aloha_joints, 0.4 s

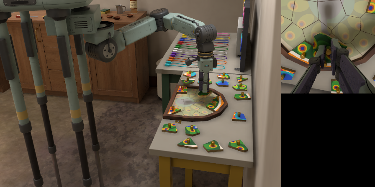R joints -46 99 85 113 -100 -90 -67, 673 -88 74, 1 0 -100, 0 100 0, 9. Torso joints 611. Base. Camera 447 -1404 707, -4 90 -44, 100 2 -5
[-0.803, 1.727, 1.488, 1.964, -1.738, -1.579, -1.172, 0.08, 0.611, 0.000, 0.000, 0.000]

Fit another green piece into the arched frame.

[-1.086, 1.724, 1.477, 2.109, -1.752, -1.572, -1.361, 0.00, 0.611, 0.000, 0.000, 0.000]
